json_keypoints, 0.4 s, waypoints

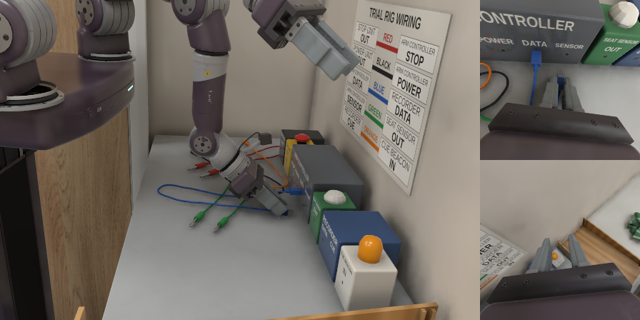R 535 -253 387, 73 -37 -57, -45 -89 0, 34. L 488 42 18, 76 1 -65, 1 -100 0, 14. Base. Camera 451 -835 483, -6 92 -38, 99 9 6
{"right": {"points": [447.2, -208.9, 455.7, 547.4, -229.3, 387.4, 523.2, -277.5, 387.6]}, "left": {"points": [397.5, 40.4, 96.6, 488.7, 24.9, 18.4, 488.3, 59.0, 18.6]}, "base": [0.0, 0.0, 0.000]}

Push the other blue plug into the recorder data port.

{"right": {"points": [447.8, -208.2, 455.6, 548.0, -228.6, 387.3, 523.9, -276.8, 387.5]}, "left": {"points": [391.8, 39.6, 104.5, 482.6, 31.1, 25.9, 482.3, 51.5, 26.0]}}
